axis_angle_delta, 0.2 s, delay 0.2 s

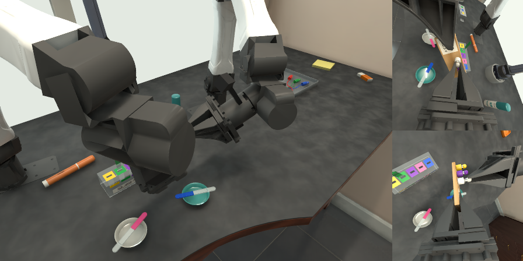R 300 -7 141, -22 54 -81, 23 84 50, 8. L 283 44 140, -24 -83 -50, -96 11 27, 9. Camera 623 -146 447, -66 43 -61, 54 84 0

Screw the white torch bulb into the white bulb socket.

right position: -0.1 0.0 0.0; rotation: -0.62 0.78 -0.05 0.2; gripper: 0.0
left position: -0.1 -0.1 0.0; rotation: -0.23 -0.83 -0.50 27.8; gripper: 0.4
